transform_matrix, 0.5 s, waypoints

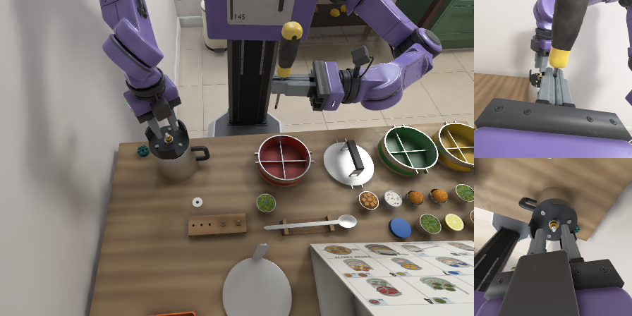R 539 -232 191, 1 1 -100, 60 -80 0, 30. L 504 21 299, -1 -100 -1, -100 1 0, 5. Base. Camera 895 -59 674, -50 0 -87, -2 100 1
right matrix: 0.804 0.595 0.006 0.539 0.595 -0.804 0.007 -0.232 0.009 -0.002 -1.000 0.191; gripper: 0.030
left matrix: 0.000 -1.000 -0.015 0.504 -0.007 0.015 -1.000 0.021 1.000 0.000 -0.007 0.299; gripper: 0.005
base: 0.000 0.000 0.000

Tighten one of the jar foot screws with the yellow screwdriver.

right matrix: 0.800 0.600 0.003 0.553 0.600 -0.800 0.006 -0.221 0.006 -0.003 -1.000 0.210
left matrix: 0.000 -1.000 -0.014 0.504 -0.007 0.014 -1.000 0.021 1.000 0.000 -0.007 0.299; gripper: 0.000
